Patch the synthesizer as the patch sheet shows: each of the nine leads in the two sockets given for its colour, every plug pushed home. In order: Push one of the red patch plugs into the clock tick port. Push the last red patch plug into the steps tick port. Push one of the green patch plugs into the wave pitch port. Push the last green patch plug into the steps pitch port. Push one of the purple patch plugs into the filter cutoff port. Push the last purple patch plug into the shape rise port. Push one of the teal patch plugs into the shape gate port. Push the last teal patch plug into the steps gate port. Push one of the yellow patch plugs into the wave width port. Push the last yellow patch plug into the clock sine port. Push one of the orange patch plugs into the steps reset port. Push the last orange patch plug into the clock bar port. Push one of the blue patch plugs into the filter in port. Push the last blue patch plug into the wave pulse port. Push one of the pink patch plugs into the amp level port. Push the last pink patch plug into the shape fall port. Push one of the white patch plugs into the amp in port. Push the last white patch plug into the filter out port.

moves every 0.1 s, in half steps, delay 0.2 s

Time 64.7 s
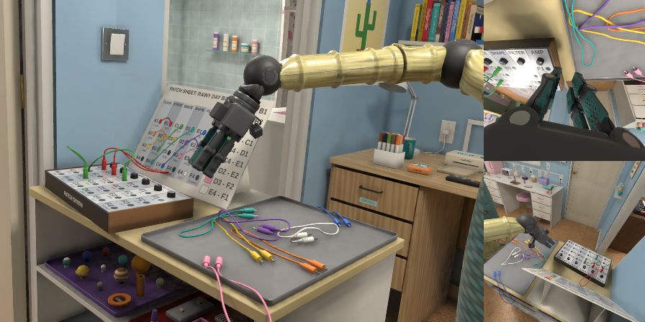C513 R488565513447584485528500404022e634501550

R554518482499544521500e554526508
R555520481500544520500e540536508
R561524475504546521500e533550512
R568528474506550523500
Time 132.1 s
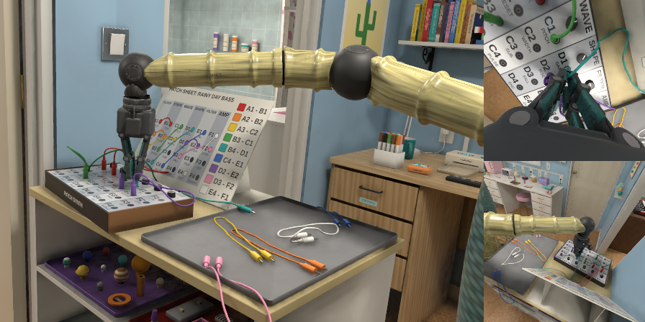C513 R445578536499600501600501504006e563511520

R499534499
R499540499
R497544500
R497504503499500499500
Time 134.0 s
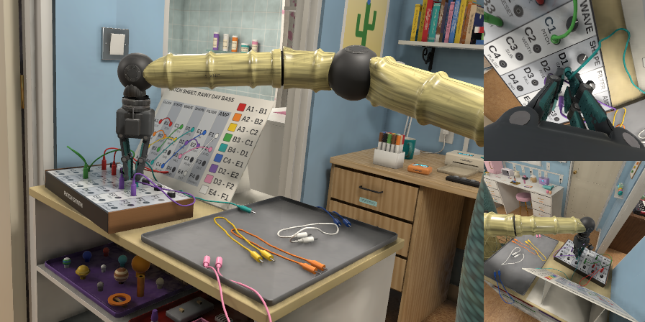C513 R444578536500600501600500504012e563511520

R501438499
R503408497
R506396494
R514404491
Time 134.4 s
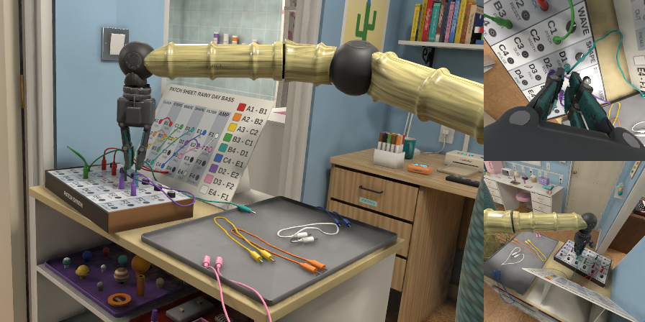C513 R445569536499600500600501505012e564508520

R521428490
R516460496
hold
hold
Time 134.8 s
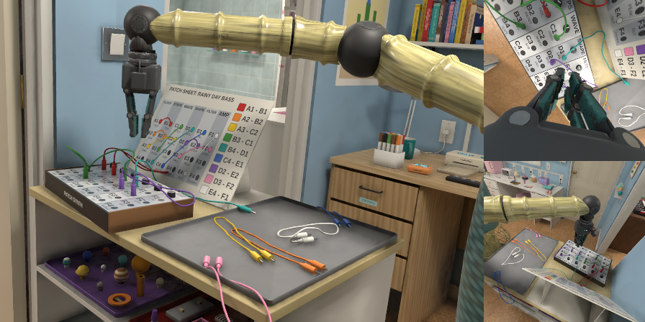C513 R448550534499600500600501505012e567497519

R499502499
R504498499500500500512
R521498498500494500500
R541498498500488500500
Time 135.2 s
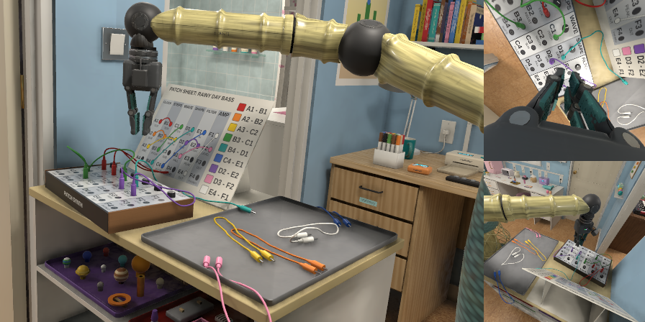C513 R448550534500600500600500505012e567497519

R574510499500474500500
R600524497500462500500
R613536499500452500500
R617540500499444499500
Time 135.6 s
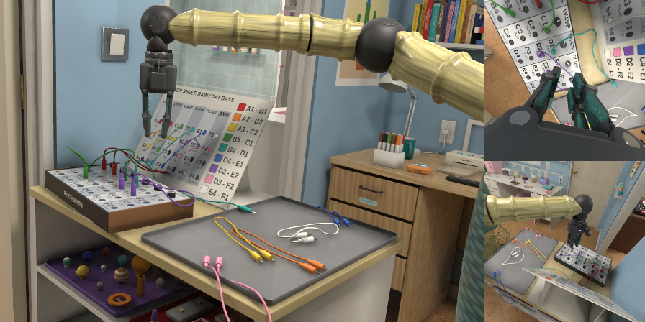C513 R460552534500600501598500519024e577495526

R617544500499438499500
R617544503499434499500
R616544504499434499500
R612546506500436497500
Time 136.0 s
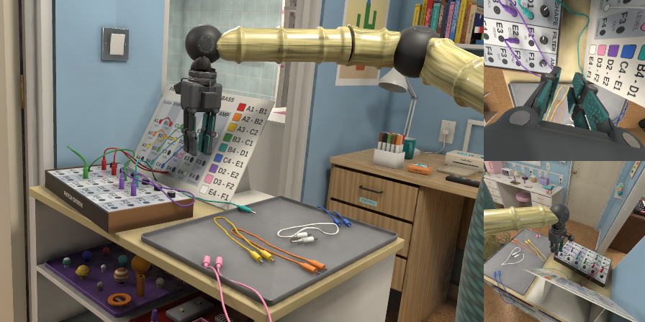C513 R484561533499600501582500558024e601497540

R608552504500442497500
R598558506499448499500
R576570505499456499500
R552576504499468499500
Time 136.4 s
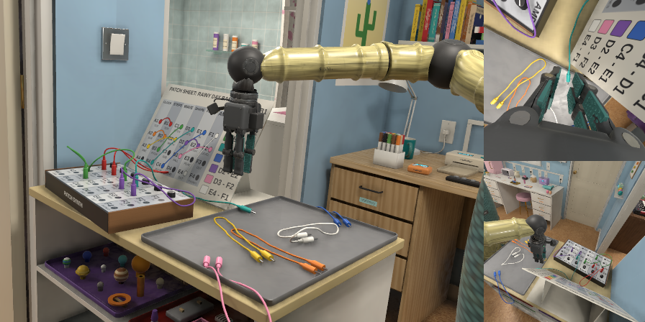C513 R508571534499600501548500587024e624502549

R527562501500482500500
R510540498500492500500
R503516500
hold
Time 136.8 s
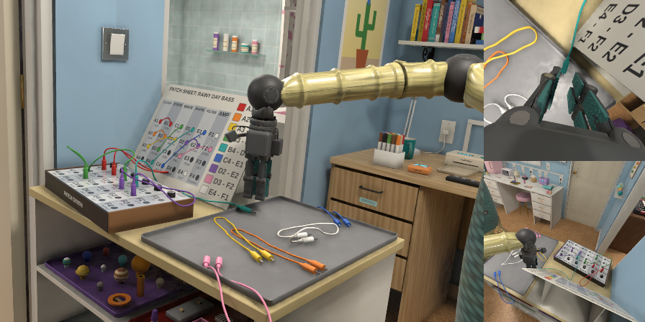C513 R518585535498600500529500596024e636510552

hold
hold
R500502497500500500494
R501506496
R501510496
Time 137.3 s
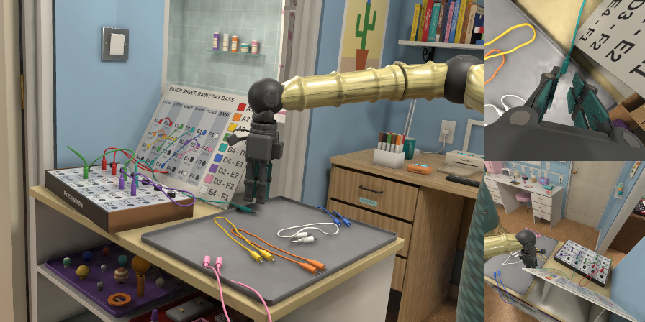C513 R518586535499600500529500596024e636511552

R500510494500498500500
R500510494
R500510494
R500510497
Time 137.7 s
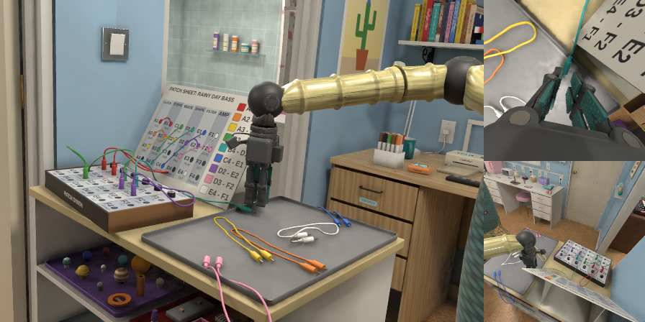C513 R518588534499600500528500596018e636511552

R499510499
R500510500
R500510500
R500510500
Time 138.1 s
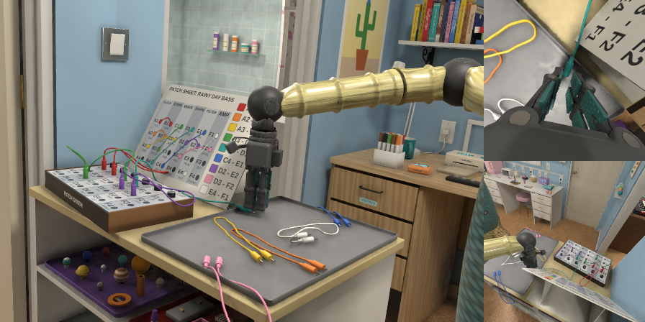C513 R518591534499600500528500596018e635512552

R499512499
hold
R501504499
R501500499500500500482
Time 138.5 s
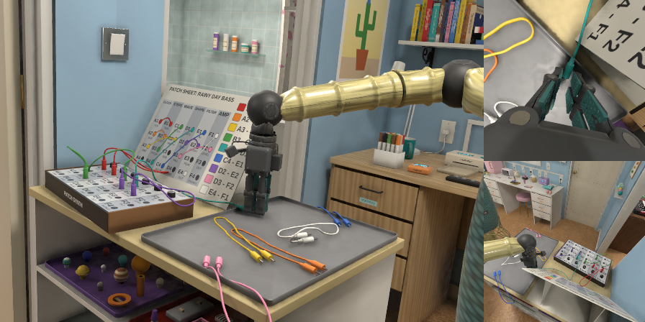C513 R518593534499600500528500596018e635513553

hold
hold
hold
hold
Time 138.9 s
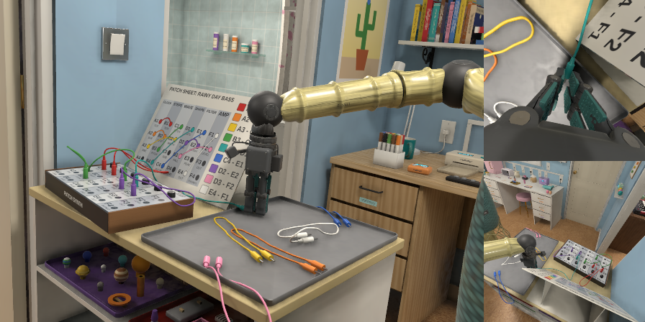C513 R518593534499600500528500596011e635513553

hold
R500488494
R501476487500502497500
R502470466497510492500
R501474445494522483500
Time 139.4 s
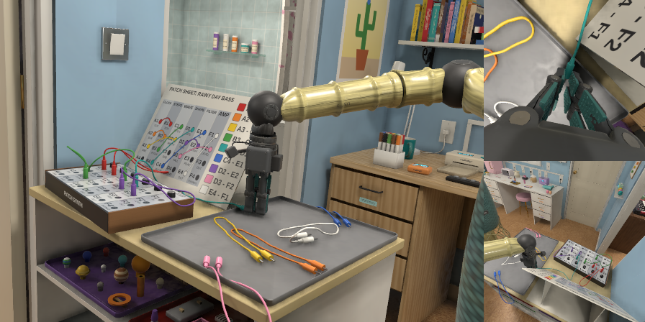C513 R518593533499600500528500596011e635513552

R501486431490532476500
R499498429487534473500
R499514443490526479500e458512495
R501524462494514489500e476518499
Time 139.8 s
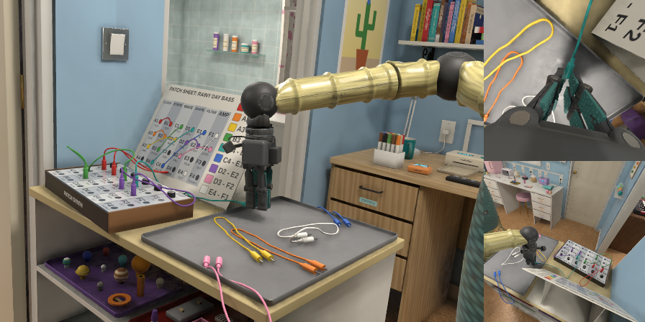C513 R519588523509600496542500591011e629509551

R503524480
R501516493
R500508497
R499502499500500500510
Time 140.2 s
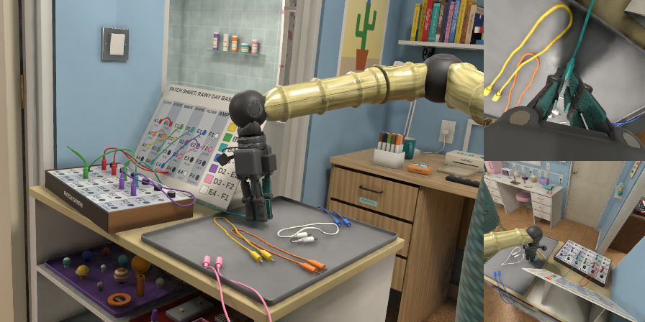C513 R519591514518598489553500585011e622511550

R500500500500500500509
hold
hold
R500498497
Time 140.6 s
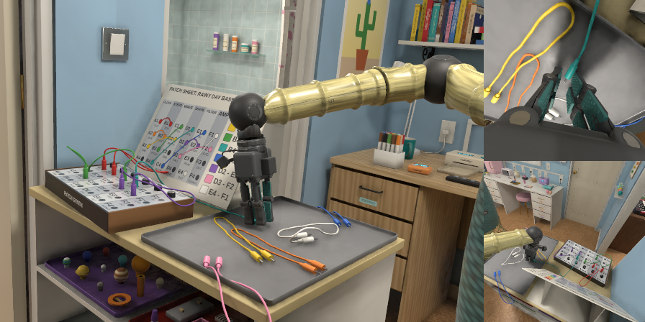C513 R519593514518598489553500585020e622511550

R500484497
R500468500500500500530
R500450500
R500442500
